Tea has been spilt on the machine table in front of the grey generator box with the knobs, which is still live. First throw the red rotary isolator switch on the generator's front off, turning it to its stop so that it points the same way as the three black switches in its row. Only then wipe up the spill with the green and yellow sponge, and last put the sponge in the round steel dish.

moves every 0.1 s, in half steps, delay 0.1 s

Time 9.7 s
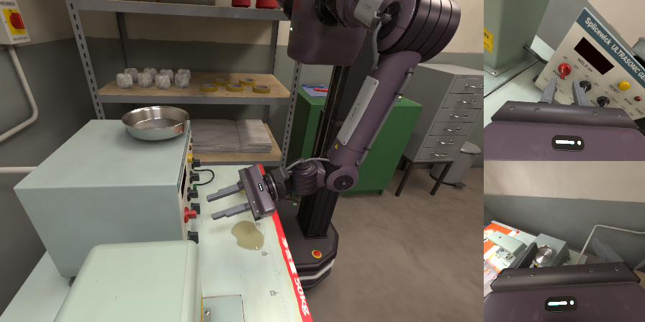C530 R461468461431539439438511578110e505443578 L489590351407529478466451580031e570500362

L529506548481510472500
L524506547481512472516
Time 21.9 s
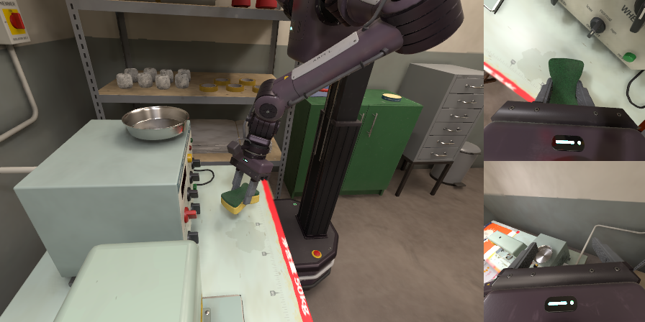C530 R461468461431539439438511578110e505443578 L504609381477595480435500576043e571495361

Le506512502
hold
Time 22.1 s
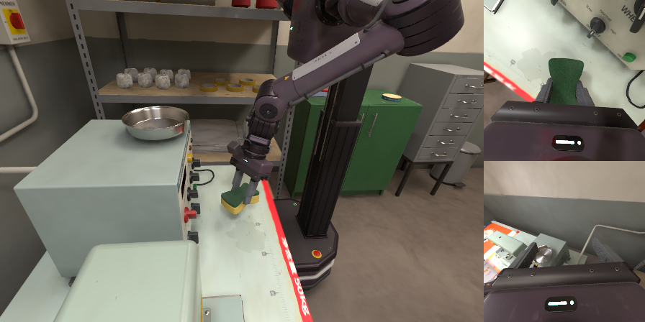C530 R461468461431540439438511578110e505443578 L504609381476595480435500576043e572496361

Le508514503
hold
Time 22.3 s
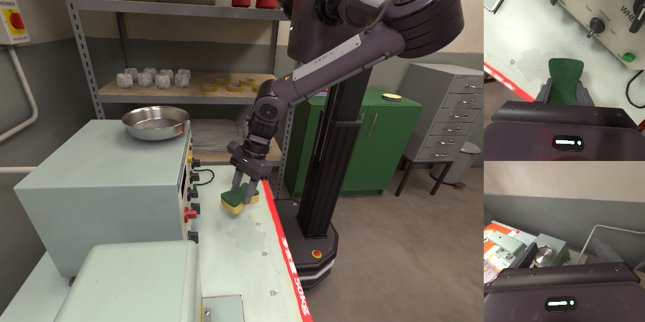C530 R461468461431540439438511578110e505443578 L504609381476595480435500576043e572497361

Le509512502
hold
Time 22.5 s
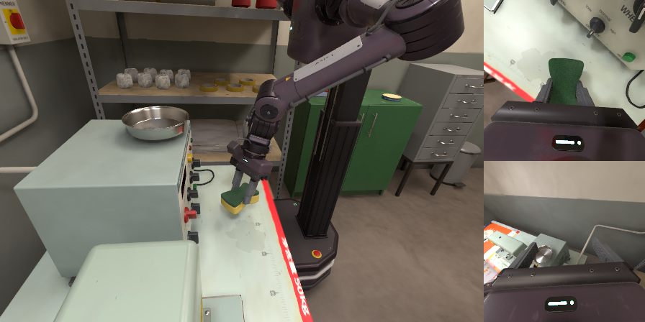C530 R461468461431539439438511578110e505443578 L504609381477595480435500576043e573498362

L502492501e510508500
L498478503499502502500
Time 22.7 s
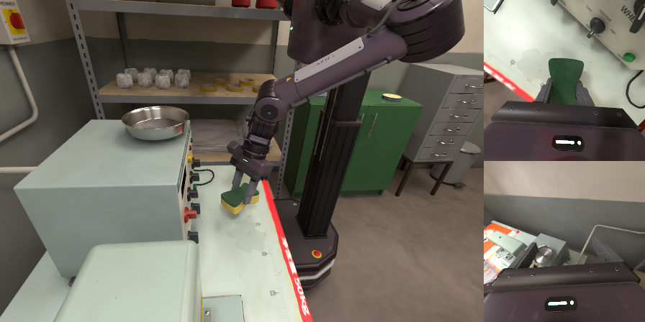C530 R461468461431540439438511578110e505443578 L504608381477595480435500576043e574498362

L499458504500504500500
L494432505499506502500
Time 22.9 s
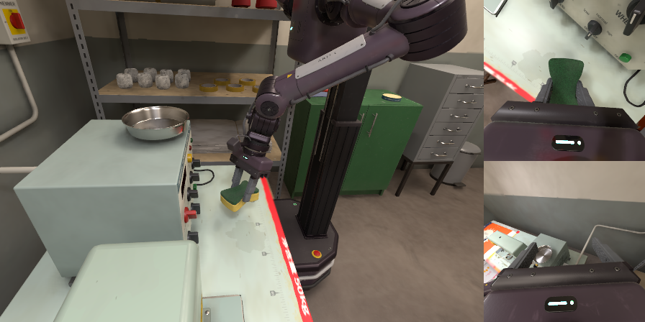C530 R461468461431540439438511578110e505443578 L504606382476595480436500577043e575498362

L492414507499508502500
L492402507499508502500
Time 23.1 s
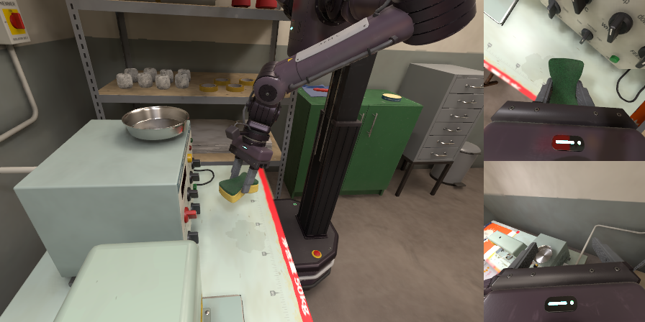C530 R461468461431539439438511578110e505443578 L503597382475595481438500579043e574492361

L491396505499508502500
L492398507500510500500
